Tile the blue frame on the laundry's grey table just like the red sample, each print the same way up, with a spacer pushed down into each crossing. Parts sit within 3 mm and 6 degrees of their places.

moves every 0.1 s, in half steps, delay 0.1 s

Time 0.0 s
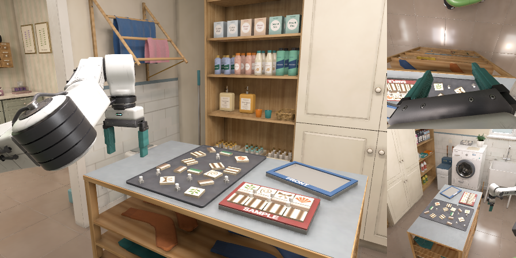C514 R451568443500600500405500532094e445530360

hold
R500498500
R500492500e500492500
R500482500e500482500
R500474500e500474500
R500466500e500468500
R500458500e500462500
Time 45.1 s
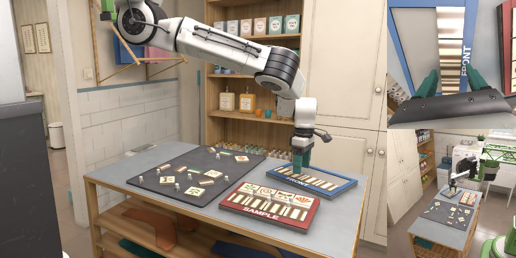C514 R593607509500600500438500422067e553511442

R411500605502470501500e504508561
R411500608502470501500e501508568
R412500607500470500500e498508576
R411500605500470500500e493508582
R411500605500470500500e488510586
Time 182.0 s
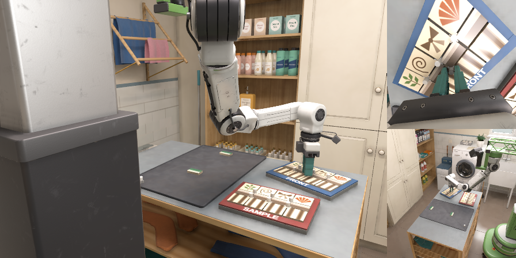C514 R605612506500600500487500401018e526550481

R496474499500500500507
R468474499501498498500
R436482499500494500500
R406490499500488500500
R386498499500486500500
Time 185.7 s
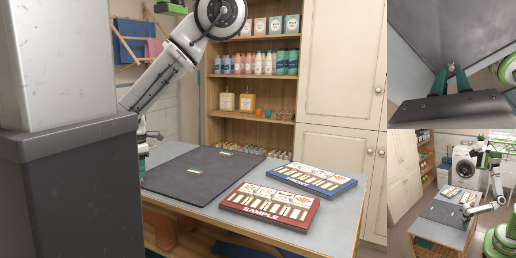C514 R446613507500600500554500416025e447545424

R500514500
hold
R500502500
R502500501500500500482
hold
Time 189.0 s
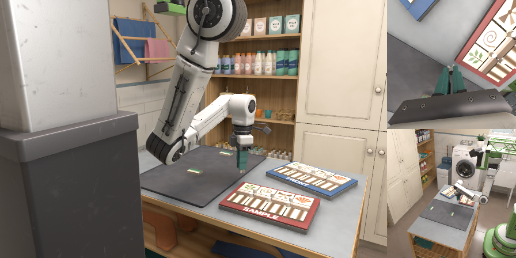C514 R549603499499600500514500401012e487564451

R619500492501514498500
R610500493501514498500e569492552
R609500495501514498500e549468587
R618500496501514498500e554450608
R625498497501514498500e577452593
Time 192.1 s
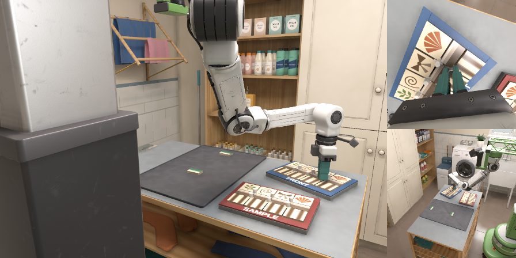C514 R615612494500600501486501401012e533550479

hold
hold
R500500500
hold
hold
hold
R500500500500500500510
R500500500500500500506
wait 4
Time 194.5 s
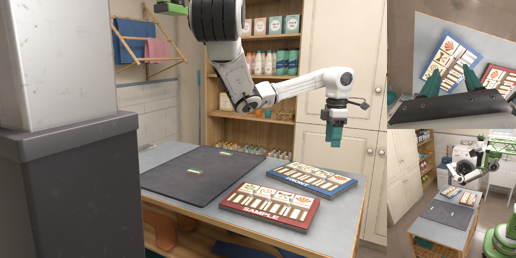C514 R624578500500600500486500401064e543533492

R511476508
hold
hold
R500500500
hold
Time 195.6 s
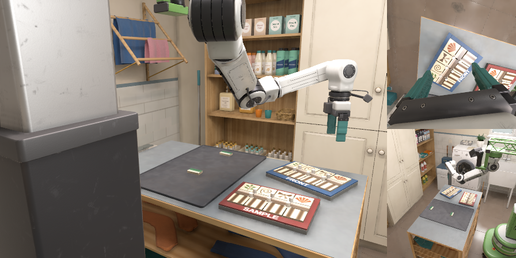C514 R626575501500600500486500401094e544531493

done
